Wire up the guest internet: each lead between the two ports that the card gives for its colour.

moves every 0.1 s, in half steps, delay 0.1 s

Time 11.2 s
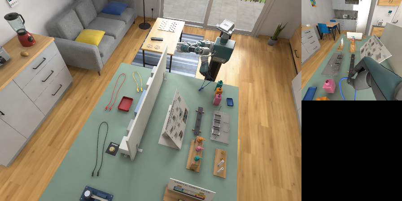C553 R627783530548584474453500412000t515538625i516552626m506545563r490543556l478542551e576778629

R503464500e499466499
R504458502e499460499
R504452502e500456500
R503452503e500458500
R504460502e500462500
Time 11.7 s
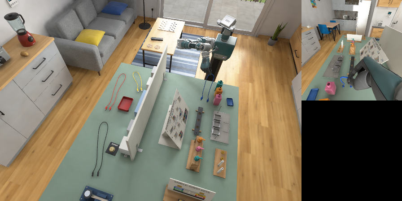C553 R627771530548584474453500412000t515538625i516552626m506545563r490543556l478542551e576766629

R503462500e499464501
R503462500e499464501
R504460502e497462500
R504456502e497460500
R503452503e499456501
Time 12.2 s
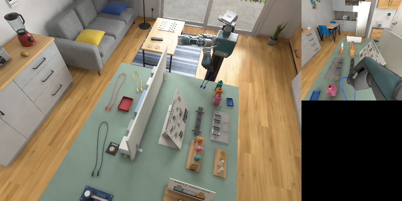C553 R627762530548584474453500412000t515538625i516552626m506545563r490543556l478542551e576758629

R503454503e500456500
R504456502e500458500
R503460500e500460500
R503466500e499466501
R504478502e496474501
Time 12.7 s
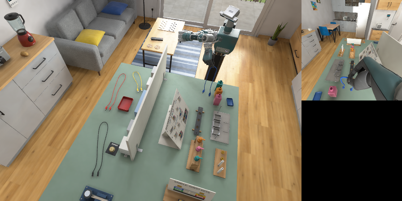C553 R627750530548584474453500412000t515538625i516552626m506545563r490543556l478542551e576745629

R504490502
hold
hold
hold
hold
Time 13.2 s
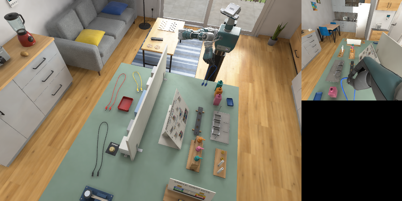C553 R627749530548584474453500412000t515538625i516552626m506545563r490543556l478542551e576743629

hold
hold
hold
hold
hold
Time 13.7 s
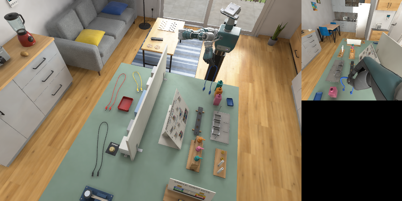C553 R627748530548584474453500412000t515538625i516552626m506545563r490543556l478542551e576743629

hold
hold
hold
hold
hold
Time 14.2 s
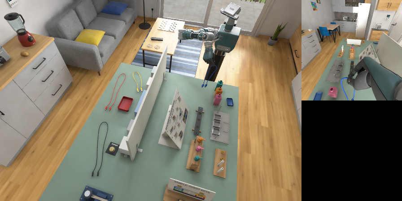C553 R627748530548584474453500412000t515538625i516552626m506545563r490543556l478542551e576743629

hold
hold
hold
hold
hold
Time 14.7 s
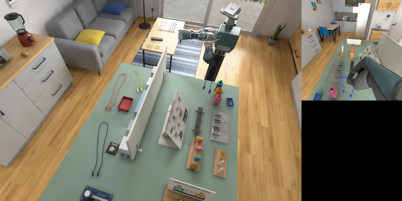C553 R627748530548584474453500412000t515538625i516552626m506545563r490543556l478542551e576743629

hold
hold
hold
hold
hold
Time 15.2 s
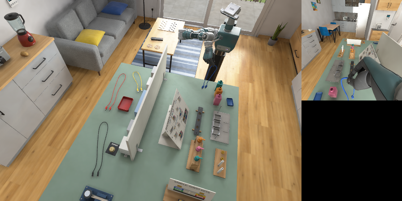C553 R627748530548584474453500412000t515538625i516552626m506545563r490543556l478542551e576743629

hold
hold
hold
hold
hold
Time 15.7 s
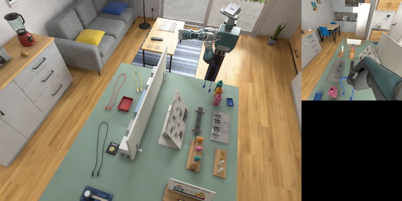C553 R627748530548584474453500412000t515538625i516552626m506545563r490543556l478542551e576743629

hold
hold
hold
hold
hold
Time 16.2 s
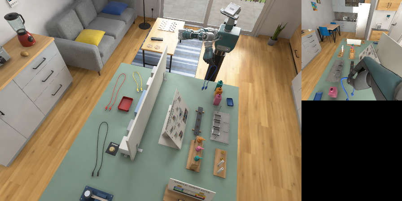C553 R627748530548584474453500412000t515538625i516552626m506545563r490543556l478542551e576743629

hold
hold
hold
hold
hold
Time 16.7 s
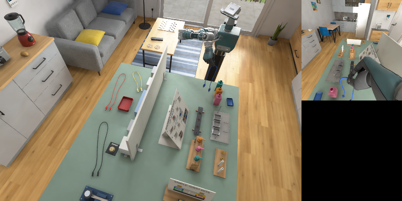C553 R627748530548584474453500412000t515538625i516552626m506545563r490543556l478542551e576743629

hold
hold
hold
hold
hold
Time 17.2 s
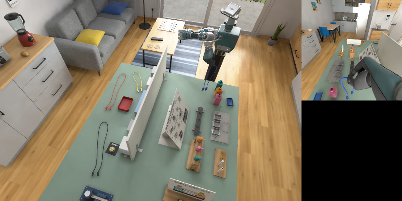C553 R627748530548584474453500412000t515538625i516552626m506545563r490543556l478542551e576743629

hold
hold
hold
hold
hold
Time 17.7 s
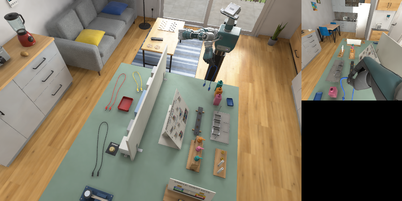C553 R627748530548584474453500412000t515538625i516552626m506545563r490543556l478542551e576743629

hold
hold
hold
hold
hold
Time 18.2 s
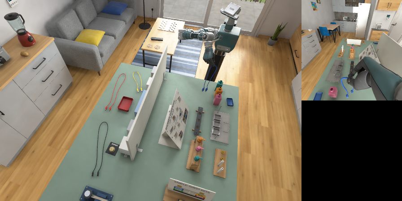C553 R627748530548584474453500412000t515538625i516552626m506545563r490543556l478542551e576743629

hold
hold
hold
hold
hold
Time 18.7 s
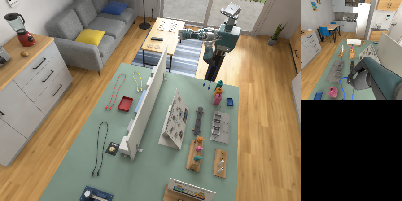C553 R627748530548584474453500412000t515538625i516552626m506545563r490543556l478542551e576743629

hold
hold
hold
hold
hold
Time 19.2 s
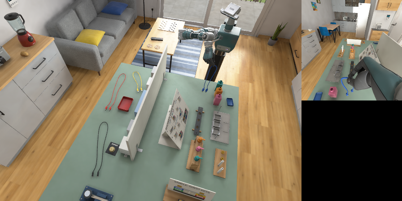C553 R627748530548584474453500412000t515538625i516552626m506545563r490543556l478542551e576743629

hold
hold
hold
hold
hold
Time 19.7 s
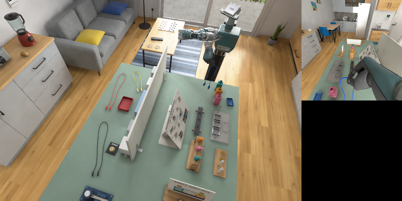C553 R627748530548584474453500412000t515538625i516552626m506545563r490543556l478542551e576743629

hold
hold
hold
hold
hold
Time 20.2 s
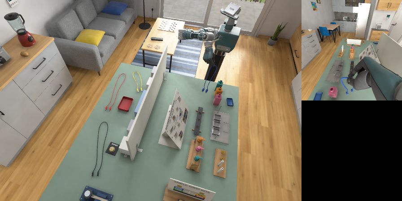C553 R627748530548584474453500412000t515538625i516552626m506545563r490543556l478542551e576743629

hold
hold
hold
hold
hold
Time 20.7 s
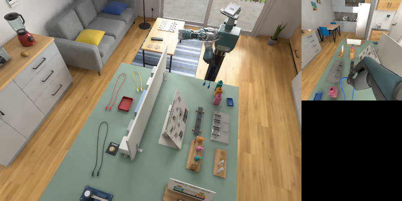C553 R627748530548584474453500412000t515538625i516552626m506545563r490543556l478542551e576743629

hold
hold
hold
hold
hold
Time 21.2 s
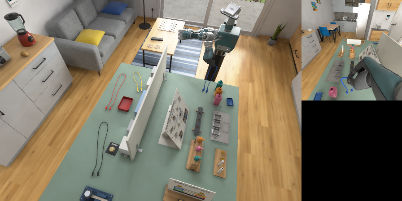C553 R627748530548584474453500412000t515538625i516552626m506545563r490543556l478542551e576743629

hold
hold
B500499501
B499495502
B497489504
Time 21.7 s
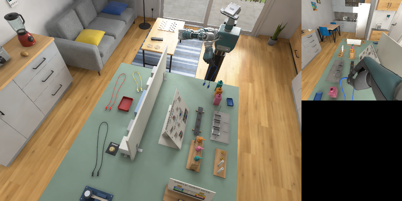C553 R627748530548584474453500412000t515538625i516552626m506545563r490543556l478542551e576743629

B495482507
B493477509
B492472512
B491467513
B490462516
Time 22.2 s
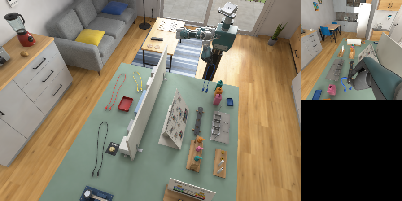C553 R622748535549584475455500411000t515538625i516552626m506545563r490543556l478542551e567743634

B489456521
B488450525
B485447524
B484446520
B484446522
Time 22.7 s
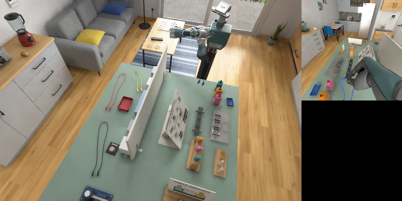C553 R612748546550584478461499408000t515538625i516552626m506545563r490543556l478542551e546743645

B485445523
B486445523
B487444522
B486443523
B486442523
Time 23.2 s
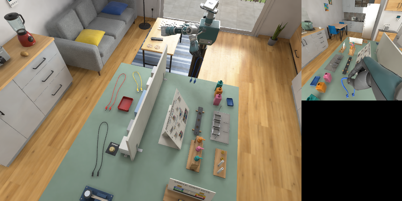C553 R600748557551584483469499405000t515538625i516552626m506545563r490543556l478542551e525743651

B485442524
B486442525
B485445523
B485450520
B486453519
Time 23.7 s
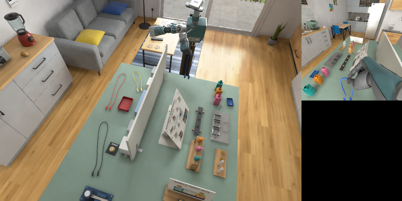C553 R585749566553584487476500403000t515538625i516552626m506545563r490543556l478542551e509742654

B488456518
R499502499 B490460516
B491465514
B492470512
B493474511
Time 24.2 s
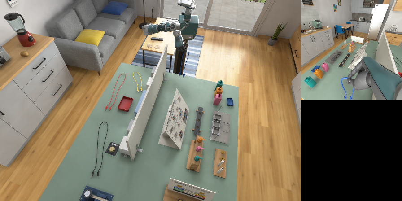C553 R574748575553584490482499402000t515538625i516552626m506545563r490543556l478542551e492741657

B494479509
B495485506
B497491504
B499496503
B497494507
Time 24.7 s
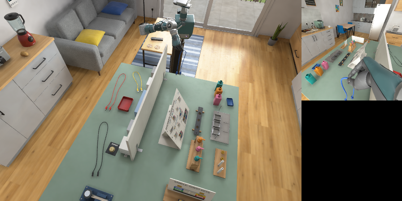C553 R569748578554584491485499401000t515538625i516552626m506545563r490543556l478542551e485741658

B493487516
B488475528
B484465539
B480457548
B478452555
